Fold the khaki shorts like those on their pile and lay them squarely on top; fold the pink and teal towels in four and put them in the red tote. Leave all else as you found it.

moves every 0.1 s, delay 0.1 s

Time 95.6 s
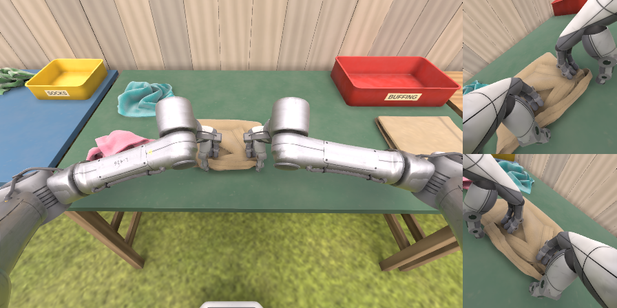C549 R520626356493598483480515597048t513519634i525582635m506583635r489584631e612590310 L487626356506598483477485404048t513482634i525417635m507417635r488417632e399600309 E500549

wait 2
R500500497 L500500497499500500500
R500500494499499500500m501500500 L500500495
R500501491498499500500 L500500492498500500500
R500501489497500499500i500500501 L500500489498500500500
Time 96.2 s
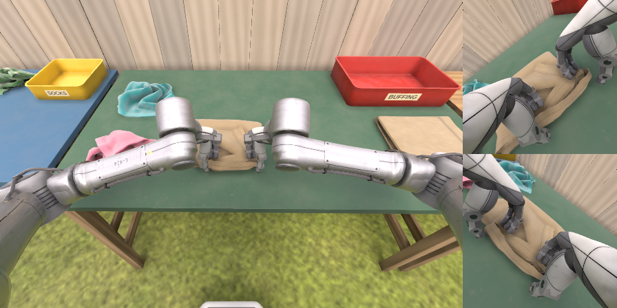C549 R520627353493598482479517596048t513519634i525583635m507583635r489584631e612590309 L487627354506598481477483404048t513482634i525417635m507417635r488417632e399601308 E500549

R500501487497500499500 L500500487498501501500
R499501486497500499500 L500500486498501501500
R500501485 L500500485498500500500
R500501484 L500500485
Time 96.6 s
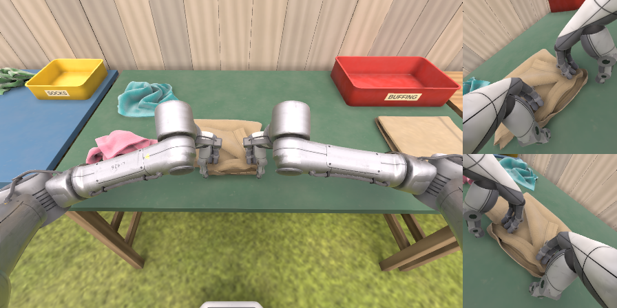C549 R520627348494598479480520596048t513519634i525583636m507583635r489584631e612591309 L487627349505598479477481405048t513482634i525417635m507417635r488417632e398602307 E500549

R500501484 L499500485
R500501484 L500500484
R500501485e503501497 L500501484
R500501485m499501500r500499500e503500498 L500501485
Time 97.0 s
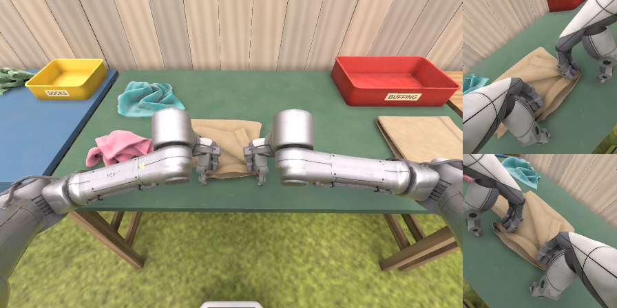C549 R520628342494598479480520596048t513519634i525583636m507583635r489584631e613592307 L487627343506598479477480405048t513482634i525417635m507417635r488417632e398604305 E500549

R500500486 L500500486
R500500488 L500500488
R500500491 L500500491
R500500493 L500500494
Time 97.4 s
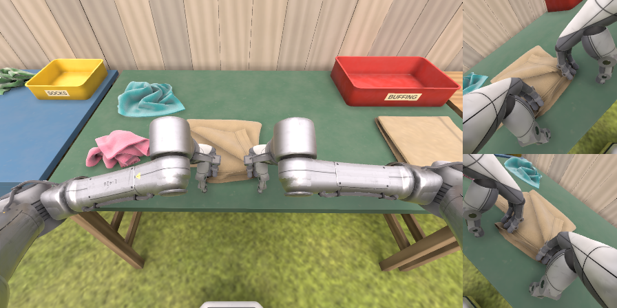C549 R520628337494598479480520596048t513519634i525583636m506584635r489583631e614593306 L487628338506598479477480405048t513482634i525417635m507417635r488417632e397605304 E500549

Rm500499500 L500500496
hold
hold
hold
R499494499501500500500 L500494499
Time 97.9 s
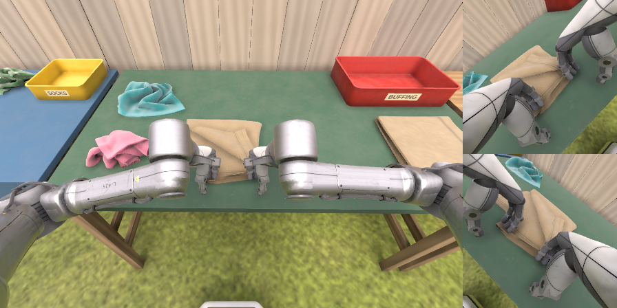C549 R520628337494597478480520596048t513519634i525583636m506583635r489583631e614593306 L487628337505598479477480405048t513482634i525417635m507417635r488417632e397605304 E500549

R499487499502500501500 L500487499501500500500
R499479498503500501500 L500479499503500500500
R500474498503500501500 L500474498504500500500
R501472500504499500500 L498473499504501500500e499485511
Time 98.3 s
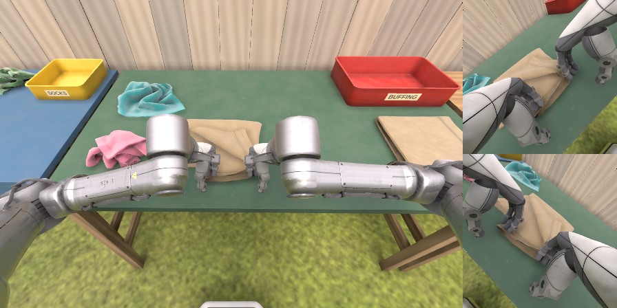C549 R520620336493598482480516597048t513519634i525583636m506583635r489583631e614590308 L487620337506598482477484404048t513482634i525417635m507417635r488417632e398602306 E500549

R503473501505499499500 L496473500504502501500
R507474504505498498500 L491474503504502501500
R512476508504498498500 L486476505505502501500
R519477512504498499500 L479477508505503502500
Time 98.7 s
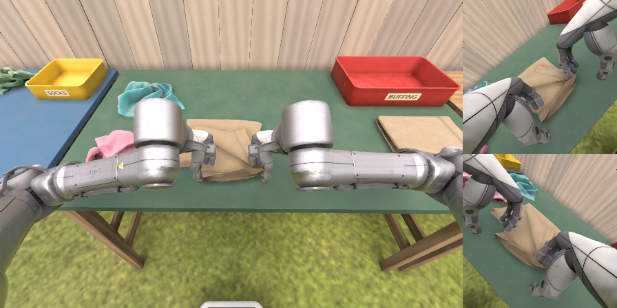C549 R522611338495599488478511597048t513519634i525583636m506583635r489583631e616583310 L484611338504599487475489404048t513482634i525417635m507417635r488417632e395596309 E500549

R523479514505497499500 L473480511505503502500
R529481518505497498500 L468482514505502502500
R532484521505498498500 L463485515504502501500
R533488521505498499500 L462488515504502501500
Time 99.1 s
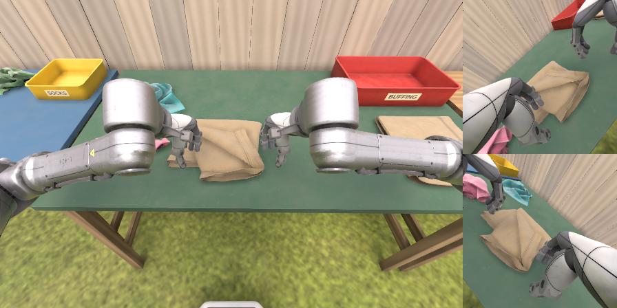C549 R533603346498600494474505597048t513519634i525583636m506583635r489583631e626575305 L472603344501600494471495404048t513482634i525417635m507417635r488417632e383588305 E500549

R531493519504498499500 L465492514504502501500
R525496515503499499500e516489485 L472495512503501501500
R518497511502499499500 L480497509502501501500
R510499505 L489498504
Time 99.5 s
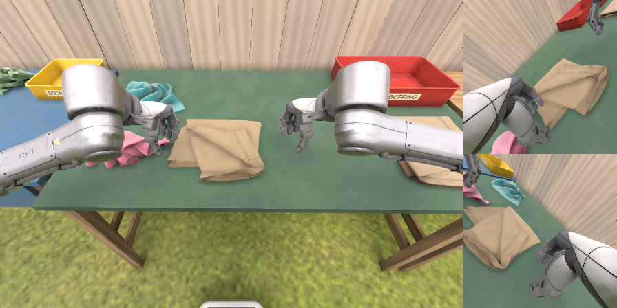C549 R546600354499600500472500596048t513519634i525583636m506583635r489583631e634571298 L458600351500600499469499405048t513482634i525417635m507417635r488417632e373584297 E500549

hold
hold
R500499499
L501500500
L505500504500501501500
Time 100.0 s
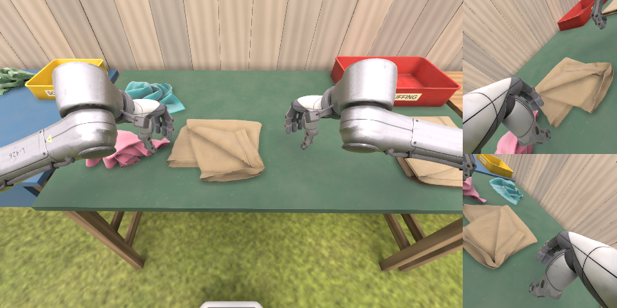C549 R547600355500600500472500596048t513519634i525583636m506583635r489583631e635570297 L457600351500600499468499405048t513482634i525417635m507417635r488417632e373584296 E500549

L511499508499502501500
L518499514497503501500
L524500520496504501500
L529501524495505502500
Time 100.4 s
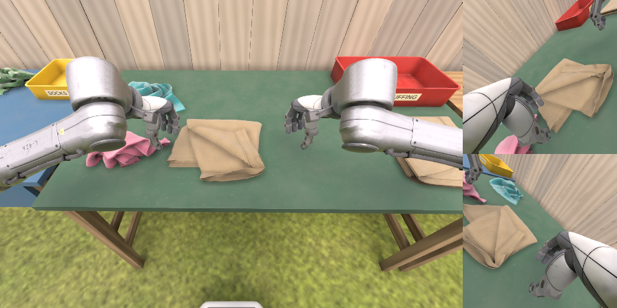C549 R547600355500600500472500596048t513519634i525583636m506583635r489583631e635570297 L464600357498600495465495407048t513482634i525417635m507417635r488417632e380583304 E500549

L532501525495506502500
L533502525495506502500
L532503524495506502500
L531504523495506502500
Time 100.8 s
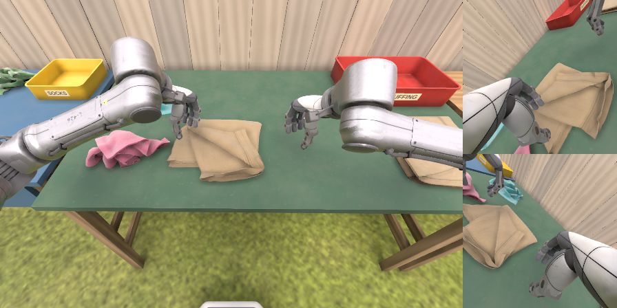C549 R547600354500600500472500596048t513519634i525583636m506583635r489583631e635570297 L477602368493599487457485411048t513482634i525417635m507417635r488417632e394581317 E500549

L530504522495506501500
L530505520495506501500
L529506519496506501500
L528508518496505502500
